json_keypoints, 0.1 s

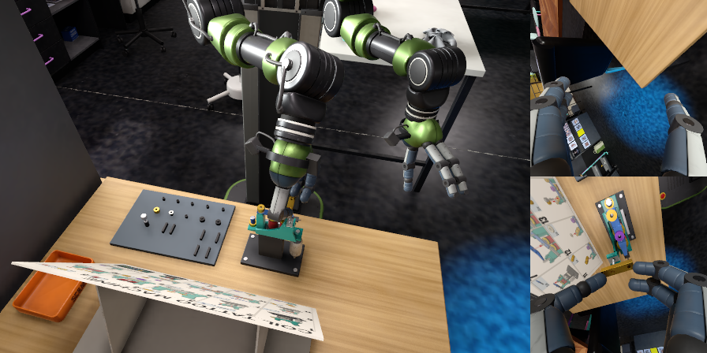R 560 141 1051, 2 10 -99, -95 30 2, 29, tips 0 -24 128, 12 26 131, -12 19 129. L 413 405 1008, 61 33 -72, -63 -34 -69, 126, tips 0 75 145, 12 -74 147, -12 -74 147. Base. Camera 952 165 1533, -68 -13 -72, -20 98 1
{"right": {"points": [558.1, 128.4, 1170.7, 583.3, 133.5, 1051.0, 536.5, 148.3, 1051.8], "thumb": [0.0, -23.7, 128.5], "index": [11.5, 25.7, 130.7], "middle": [-11.5, 19.3, 128.9]}, "left": {"points": [339.8, 364.8, 1094.5, 366.7, 379.7, 957.4, 459.0, 429.9, 1058.8], "thumb": [0.0, 75.2, 145.4], "index": [11.5, -74.0, 146.6], "middle": [-11.5, -74.0, 146.5]}, "base": [0.0, 0.0, 0.000]}

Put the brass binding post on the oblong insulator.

{"right": {"points": [558.6, 132.1, 1161.0, 577.0, 139.5, 1041.4, 544.0, 150.1, 1041.9], "thumb": [0.0, -19.2, 126.6], "index": [11.5, 19.5, 128.5], "middle": [-11.5, 19.2, 129.0]}, "left": {"points": [339.8, 364.2, 1094.6, 366.7, 379.3, 957.5, 459.1, 429.3, 1059.0], "index": [11.5, -74.1, 146.5], "middle": [-11.5, -74.1, 146.5]}, "base": [0.0, -0.1, 0.000]}
